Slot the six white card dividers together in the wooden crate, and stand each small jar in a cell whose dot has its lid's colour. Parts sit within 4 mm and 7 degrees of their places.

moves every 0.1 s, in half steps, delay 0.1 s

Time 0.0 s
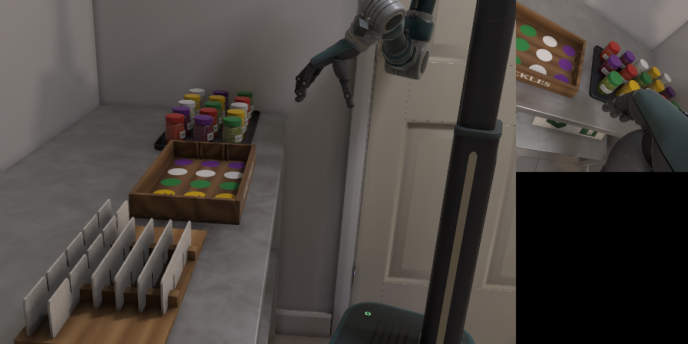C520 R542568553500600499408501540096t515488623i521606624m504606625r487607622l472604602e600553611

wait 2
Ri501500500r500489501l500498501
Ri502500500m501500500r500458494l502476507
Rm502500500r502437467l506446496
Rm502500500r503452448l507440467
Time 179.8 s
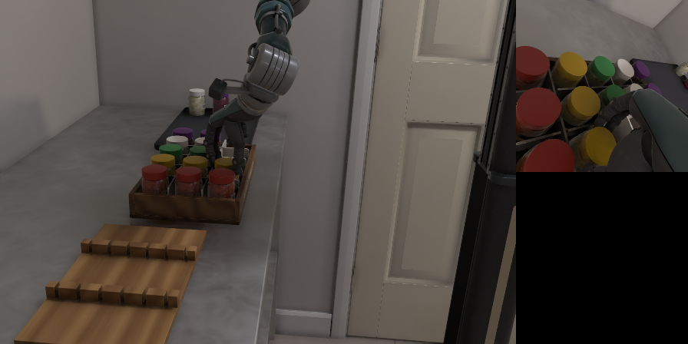C520 R490590504500600500436500577045t515516624i524575626m506576625r490543556l478542551e516513561

R501454502t500495500r500499504
R503444527t500498500i500504500r500498507l501498506
R504448555e499462559
R504470582r499501503l500500503e509462578
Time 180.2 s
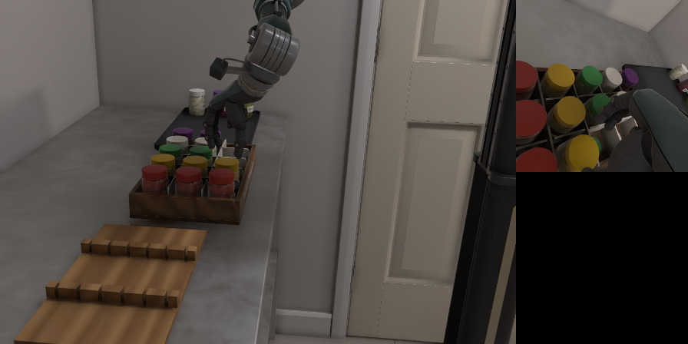C520 R490579509500600500436500577055t515511624i524582626m506582625r490541563l479539557e516507569

R506492598r500500502l500500502e523470588
R506502605r500500502e535476592
R507502606e542474590
R506502605r500499501l501500501e547470587
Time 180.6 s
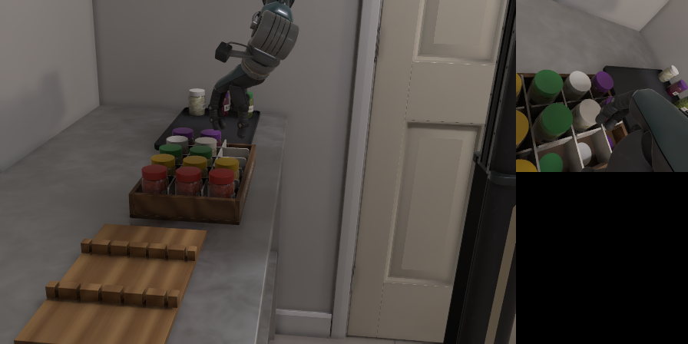C520 R492579532500600499436500577055t515512624i524582626m506582625r490541565l478539559e523501588

R506502605r500499501e552468583
R506502605e557470577
R506502605503500501500e560466575
R504500606
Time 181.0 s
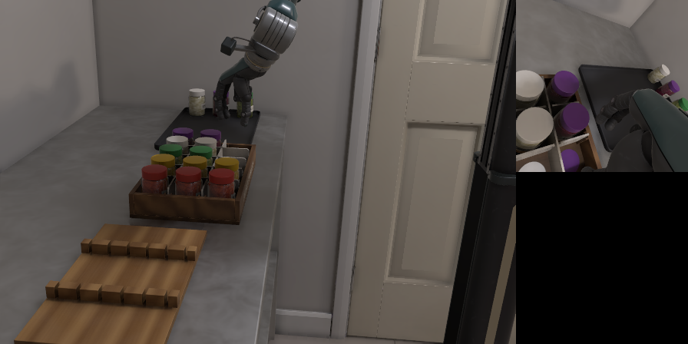C520 R493579555500600500436500577055t515512624i524582626m506582625r490540566l479539559e535494605

R504500606
R506502605
R506502605e571468551
R506502605e568468543
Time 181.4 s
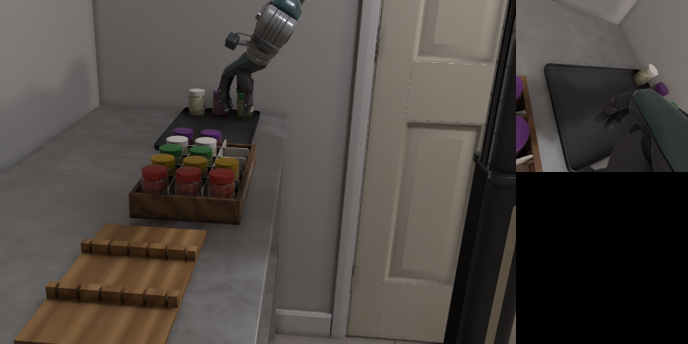C520 R494580575500600500436500577055t515512624i524582626m506582625r490540566l479539559e546490615

R506500605e566468537
R507500606
R506500605
R506502605
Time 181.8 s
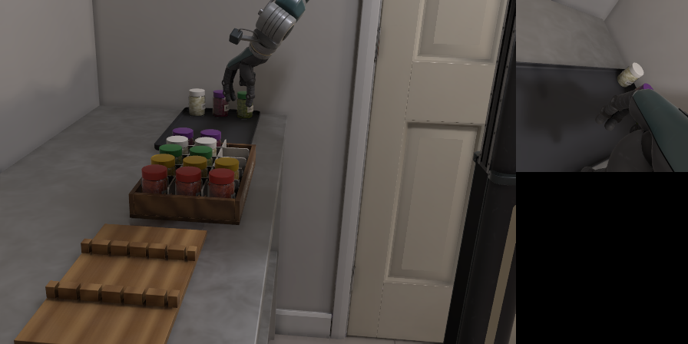C520 R495580599500600500436500577055t515512624i524582626m506582625r490540566l479539559e561484623

R506502605
R506500605
R506500605
R506500605e523488506
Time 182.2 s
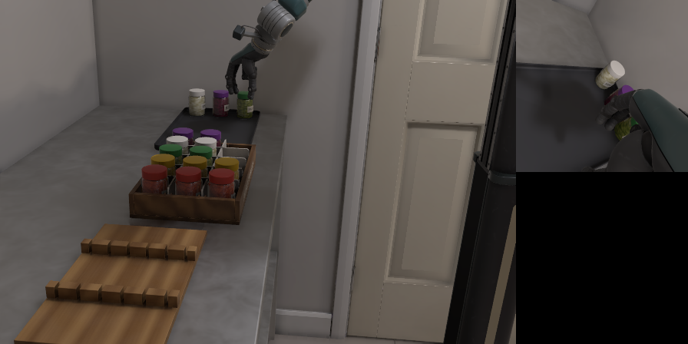C520 R496581622500600500436500577055t515512624i524582626m506582625r490540566l479539559e572481626

R506502605e512490504
R504500603
R507500599
R506498580
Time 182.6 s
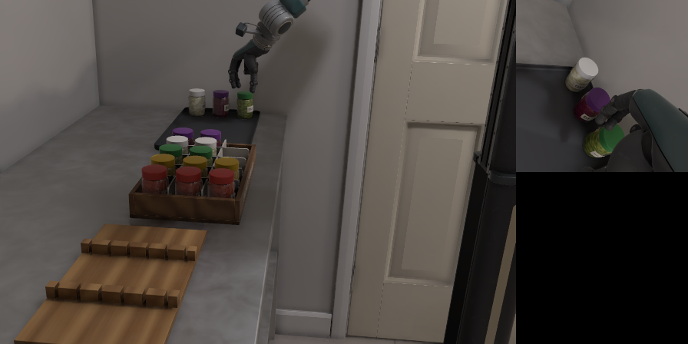C520 R497582647500600499436500577055t515512624i524582626m506582625r490540566l479539559e576478627

R504498555
R501498526
R502498506
hold
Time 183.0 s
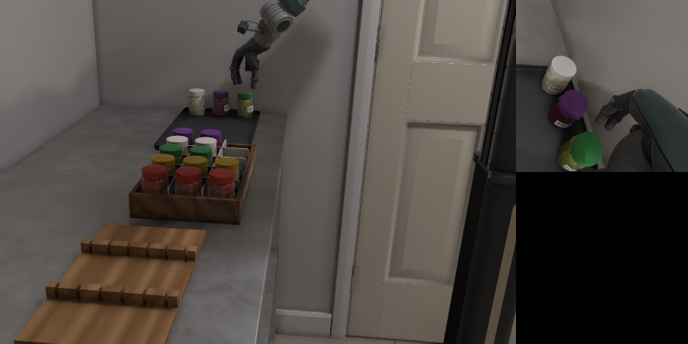C520 R497582655500600500436500577055t515512624i524582626m506582625r490540566l479539559e576479627

hold
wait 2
R502502496
hold
hold
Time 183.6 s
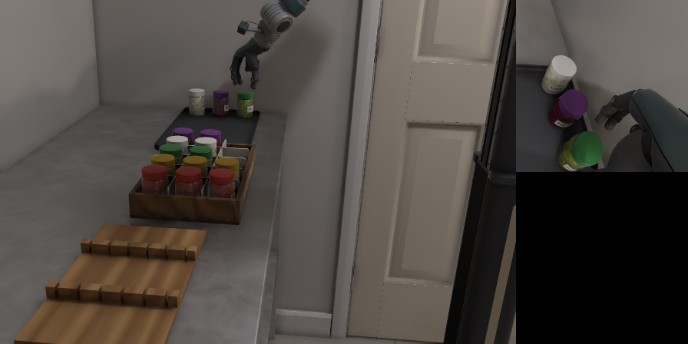C520 R497582655500600500436500577055t515512624i524582626m506582625r490540566l479539559e576479627

hold
R501514502
R501532504502500499500
R501540502
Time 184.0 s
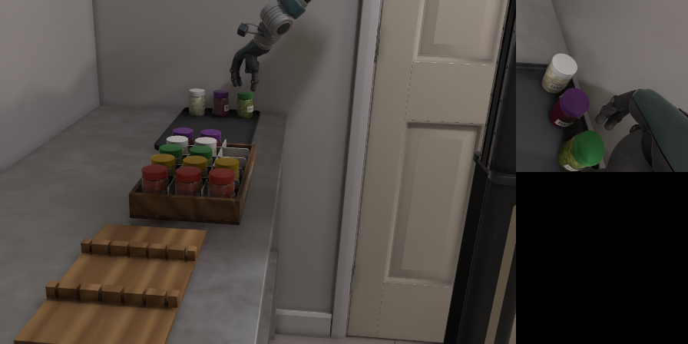C520 R497585656500600500436500577055t515512624i524582626m506582625r490540566l479539559e575479627

R501536497
R502520496
hold
hold
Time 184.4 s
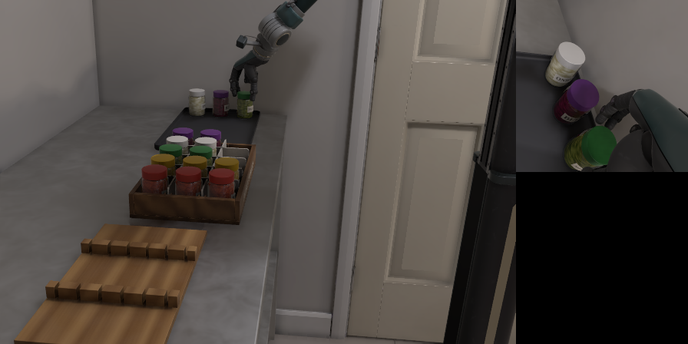C520 R497591656500600500436500577055t515512624i524582626m506582625r490540566l479539559e571483626

R503498498
hold
Rt500505500i500495500m500495500
hold
Rt500505500i500495500m500495500
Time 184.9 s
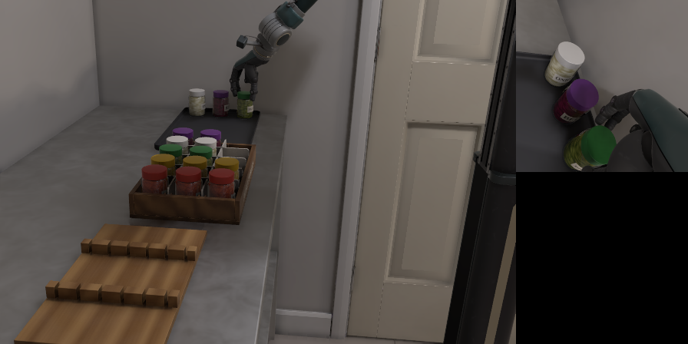C520 R497591656500600500436500577048t515515624i524578626m506578625r490540566l479539559e571483626

Rt500504500i500495500m500495500
Rt500504500i500495500m500495500
Rt500499500i500494500m500500499
Rt500502500i500498500m500499500
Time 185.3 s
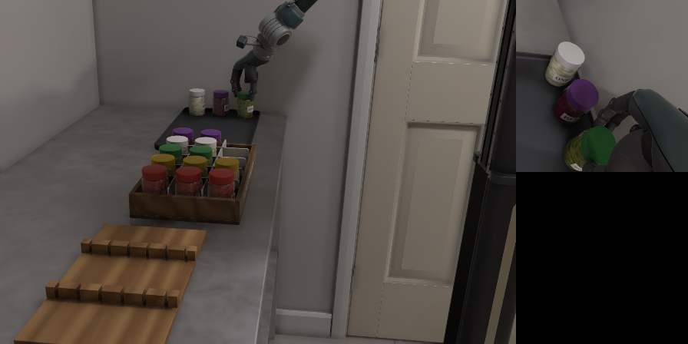C520 R497591656500600500436500577042t515517625i524574626m506575626r490540566l479539559e571483626

Rt500508499i499497499m500496499r500500499l500500499
Rt501515498i499495499m500493499r500500497l500500497
Rt501516497i499494498m500493498
R502484499i499492498m500492498r500500497l501500497
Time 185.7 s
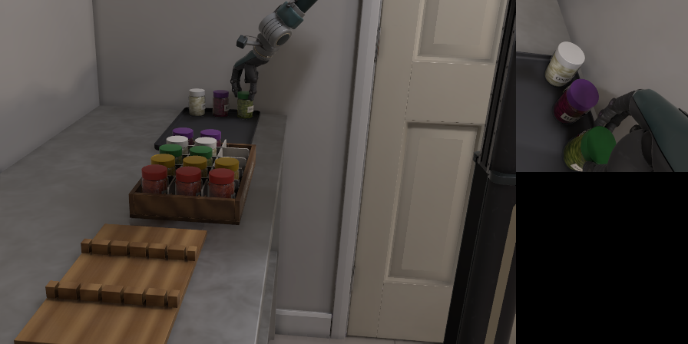C520 R497591656500600500436500577040t515519624i524573625m506574625r490540564l479539557e571483626

R502460499t501515497r500500497
R503428498r500500497l501501498
R504402495r500500497l500500498
R502402474
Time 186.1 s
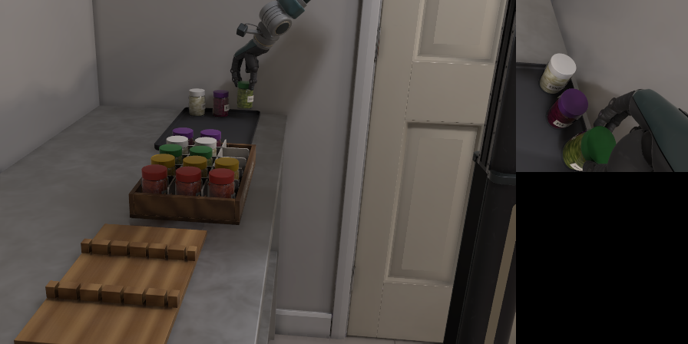C520 R497578656500600501436500577039t515519624i524573625m506574625r490540560l479540554e579478628

R501428437r500501497l500500498
R498460407
R497484391
R498496386r499501499l500501499e481498501
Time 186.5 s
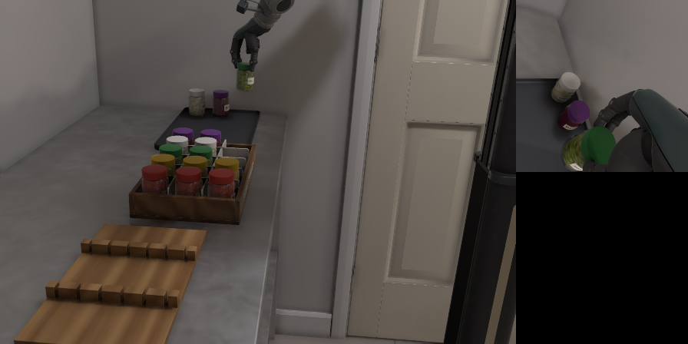C520 R496568639500600501436500577039t515519624i524573625m506574625r490541557l479540552e584476628

R498498383e470496499
R498498383
R498500383r500501499l500501499
R499498385
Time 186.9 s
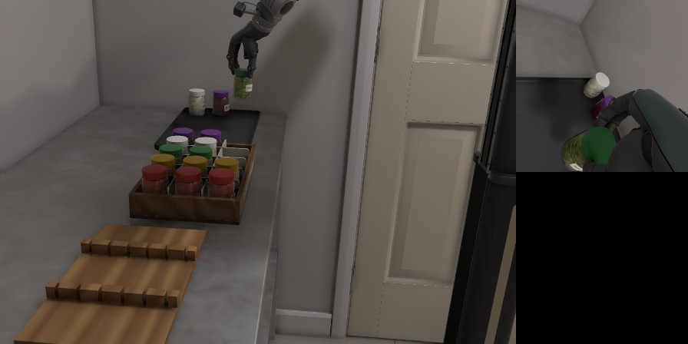C520 R496568618500600501436500577039t515519624i524573625m506574625r490541557l478541552e578475628

R499498385
R499498385
R498498383498500501500e426514475
R498498383
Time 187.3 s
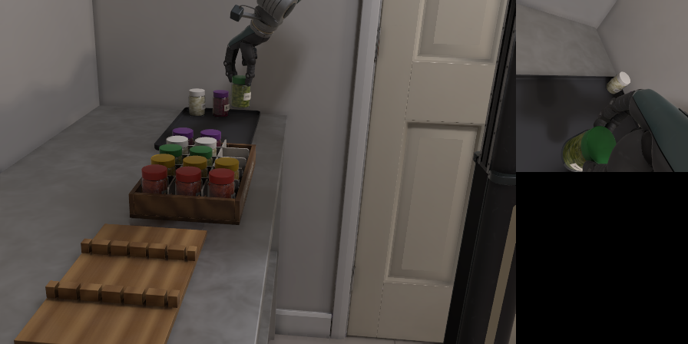C520 R495568590500600500436500577039t515519624i524573625m506574625r490542556l478542551e561479624

R499498385
R499498385
R499498385e415524446
R499498385e415522439
